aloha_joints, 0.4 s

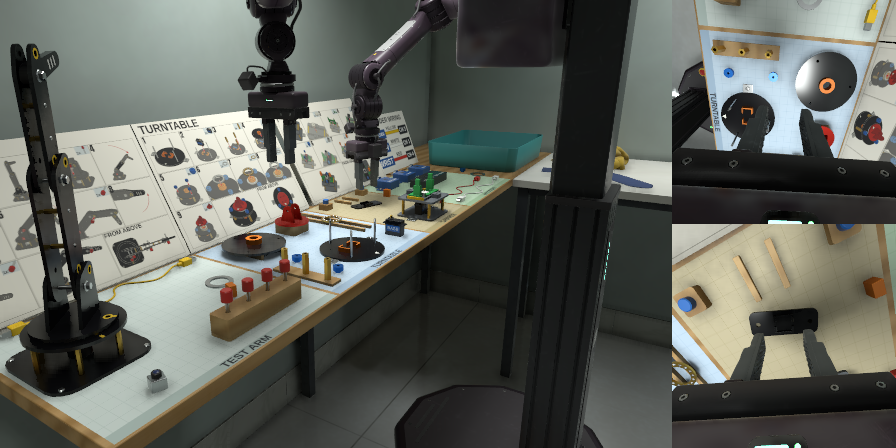R joints 85 23 -125 89 -53 -4 -3, 450 -114 64, 0 0 -100, -34 -94 0, 41. L joints 110 74 -124 118 -74 -2 43, 383 333 214, -1 0 -100, 100 0 -1, 34. Torso joints 832. Base. Camera -246 1094 387, 53 -79 -30, -84 -55 -1
[1.925, 1.284, -2.169, 2.068, -1.300, -0.034, 0.747, 0.31, 1.490, 0.395, -2.173, 1.555, -0.933, -0.066, -0.060, 0.37, 0.832, 0.000, 0.000, 0.000]

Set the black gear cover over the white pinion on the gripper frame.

[1.925, 1.284, -2.169, 2.068, -1.300, -0.033, 0.747, 0.31, 1.480, 0.394, -2.169, 1.546, -0.933, -0.071, -0.065, 0.37, 0.832, 0.000, 0.000, 0.000]
